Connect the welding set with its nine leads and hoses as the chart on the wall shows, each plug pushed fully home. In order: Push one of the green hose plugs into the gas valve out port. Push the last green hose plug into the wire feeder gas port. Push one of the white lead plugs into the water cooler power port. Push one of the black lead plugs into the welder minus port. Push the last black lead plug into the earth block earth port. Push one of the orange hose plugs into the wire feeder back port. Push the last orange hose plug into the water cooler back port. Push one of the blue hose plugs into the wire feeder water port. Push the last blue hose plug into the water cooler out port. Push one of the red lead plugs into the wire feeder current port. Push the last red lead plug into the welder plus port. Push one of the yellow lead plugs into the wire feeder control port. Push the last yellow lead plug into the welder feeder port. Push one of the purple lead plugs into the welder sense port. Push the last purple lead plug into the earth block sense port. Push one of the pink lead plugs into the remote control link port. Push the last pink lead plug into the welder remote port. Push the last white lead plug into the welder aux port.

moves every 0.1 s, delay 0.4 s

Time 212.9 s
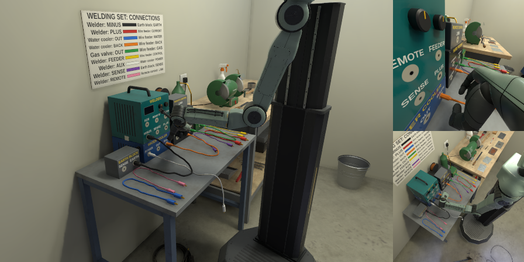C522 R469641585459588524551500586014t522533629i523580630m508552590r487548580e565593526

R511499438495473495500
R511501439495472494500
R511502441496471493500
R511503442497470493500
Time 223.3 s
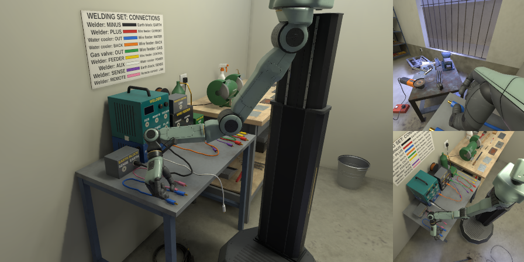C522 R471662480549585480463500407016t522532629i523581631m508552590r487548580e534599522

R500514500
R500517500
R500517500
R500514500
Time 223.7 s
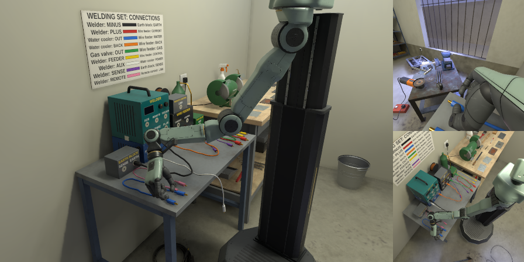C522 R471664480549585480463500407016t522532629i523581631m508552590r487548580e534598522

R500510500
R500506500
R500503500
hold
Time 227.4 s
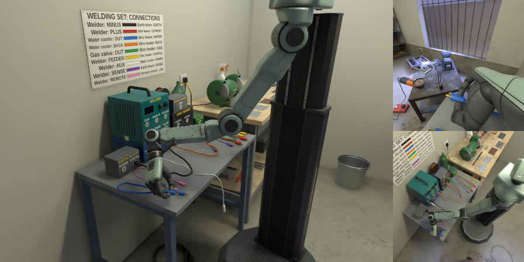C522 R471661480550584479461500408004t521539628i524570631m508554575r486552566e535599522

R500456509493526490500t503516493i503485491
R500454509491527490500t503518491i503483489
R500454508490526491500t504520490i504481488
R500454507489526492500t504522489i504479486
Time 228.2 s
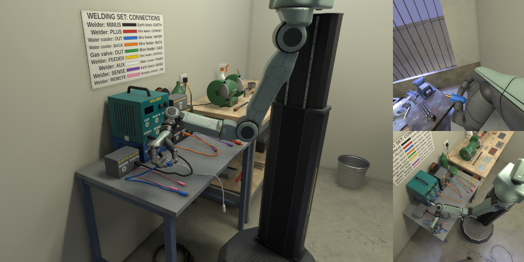C522 R470627484536564432412500453003t520540627i524569630m508554575r486552567e558609527

R494456510485526502500
R493456510486526504500
R493456510486527506500
R493456509487527507500
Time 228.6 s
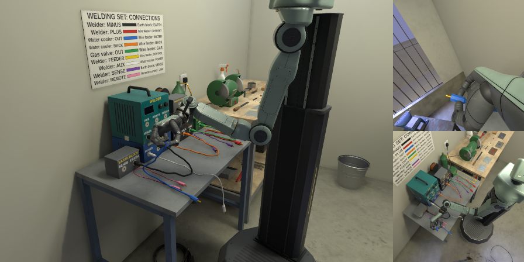C522 R468606487506548413400498492003t520540627i524569630m508554575r486552567e573613525

R493458509488525508500
R494464508490521508500
R495472506493518507500
R495475505494516507500
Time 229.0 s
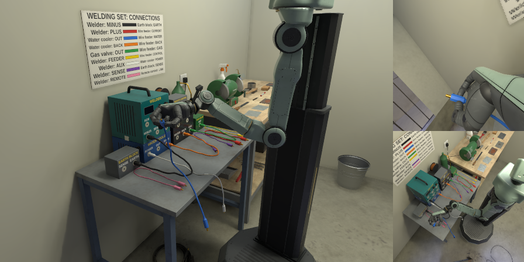C522 R463586492467529410406492532003t521540627i524569630m508554575r486552567e587614522

R496476505495514506500
R497476505496513505500
R498477505496513505500
R498478505496512505500
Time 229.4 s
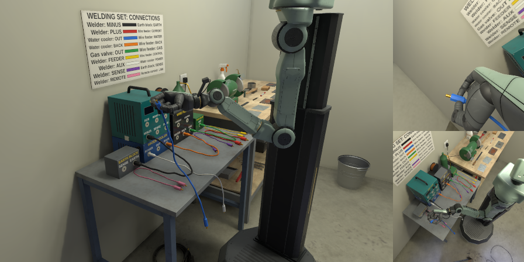C522 R460572496440514421420488558003t521540627i524569630m508554575r486552567e593614522

R498478506496512504500
R499475507497513503500
R500473508497513503500
R500472508496513503500
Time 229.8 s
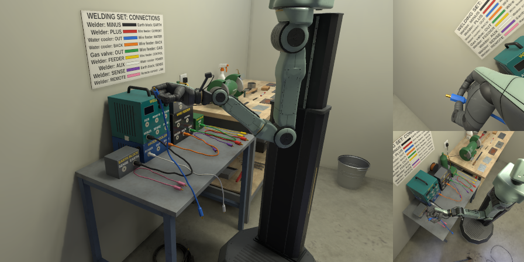C522 R458561498426505433433486573003t521540627i524569630m508554575r486552567e592614522

R500472509496514502500
R502464512496518503500
R505455517496521503500
R508451520495523504500
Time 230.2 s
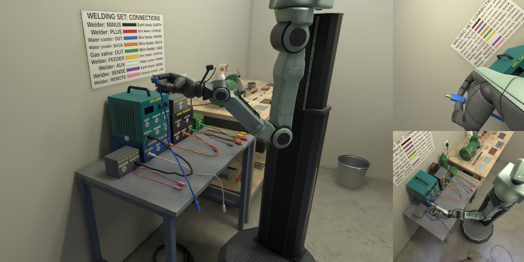C522 R458549503414498449449487585003t521540627i524569630m508554575r486552567e586614521

R512449523495524505500
R514448525495525505500
R518447529495526506500
R523448532496528507500
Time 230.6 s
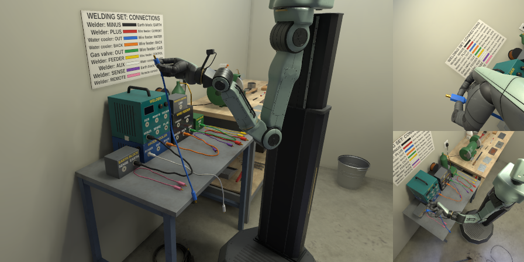C522 R460530511403490477478492597003t521540627i524569630m508554575r486552567e570612514

R527458534498529508500
R530470535501528510500
R532484534504528511500
R533494533505528511500
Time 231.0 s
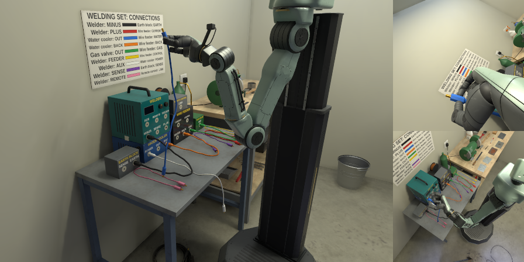C522 R469507525403480516517499599003t521540627i524569630m508554575r486552567e547603501

R533500531506527510500
R532502530506527508500
R532504531505527505500
R532507532503526503500
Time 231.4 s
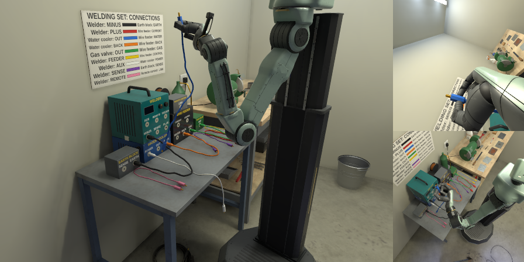C522 R485498541422465552555501583003t521540627i524569630m508554575r486552567e543601501

R530516533501520501500
R527525533500513500500
R524537532
R519545531499500499500
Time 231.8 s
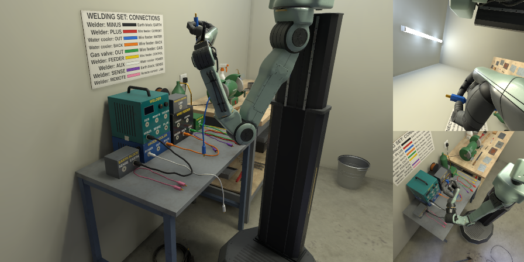C522 R501499554451454574583501556003t521540627i524569630m508554575r486552567e545603509

R513551530498496499500
R508554529497494499500
R500555529495493496500
R492555529491493494500
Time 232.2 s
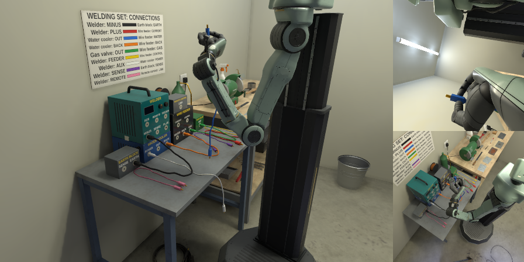C522 R512514568459453578588501547003t521540627i524569630m508554575r486552567e562611518

R484555530487493491500
R478555532485493488500
R474555533484494487500
R474554533483494486500
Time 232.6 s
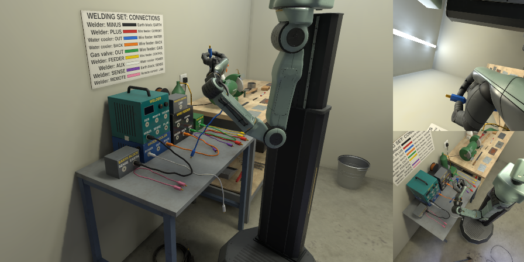C522 R513537580449459576583501556003t521540627i524569630m508554575r486552567e586614522

R475554532482494485500
R478556529482495484500
R482559525482496483500
R485562522481498483500
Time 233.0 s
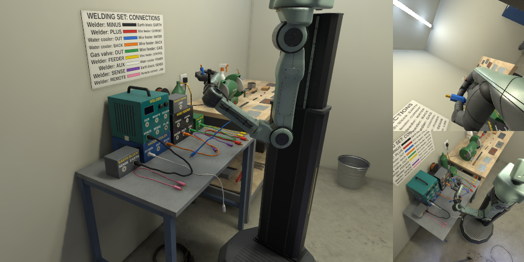C522 R503562595437485576577501564003t520540627i524569630m508554575r486552567e590614522

R488563519481499482500
R489564517481499481500
R492565516481497481500
R495564514482495481500
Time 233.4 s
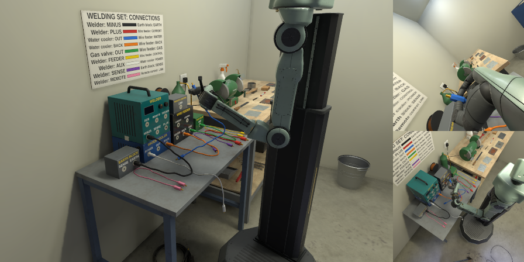C522 R495588607434519572574501567003t520540627i524569630m508554575r486552567e587614522

R498563510483493481500t504522490i505478485
R501562508483491481500
R501560507484489481500
R500558507486489481500t505524488i505477486
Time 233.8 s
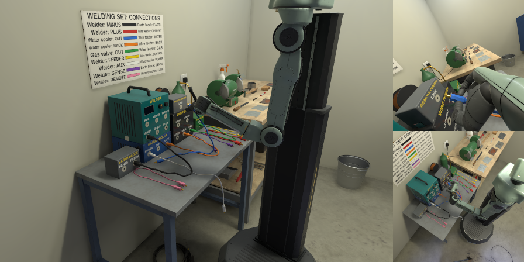C522 R491618613441554560571501570003t521540627i524569630m508554575r486552567e582614524

R495552508488490484500
R489545509491492488500
R485534511495495492500
R481524512497498496500
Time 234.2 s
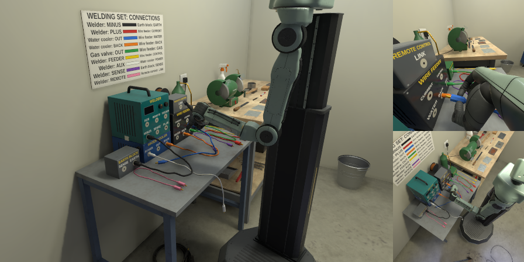C522 R492645616453580536561500580003t520540627i524569630m508554575r486552567e578613527

R481515511
R484509509
R489504506
R493501503
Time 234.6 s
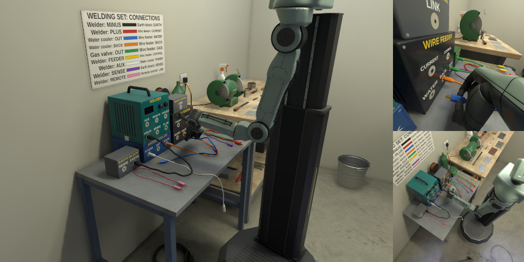C522 R486661621461589525554500584003t520540627i524569631m508554575r486552567e568611534

hold
R500500500t505519491i504481489m500500499r500500499
Rt504515494i503485492m500501498r500501498
R500500500t504511496i502488494
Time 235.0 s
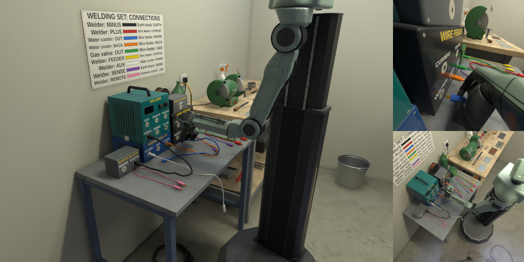C522 R480664624461589524554501584003t520540627i524569631m508554575r486552568e563610537

Rm500500499
Rm500499501r500499501
hold
hold
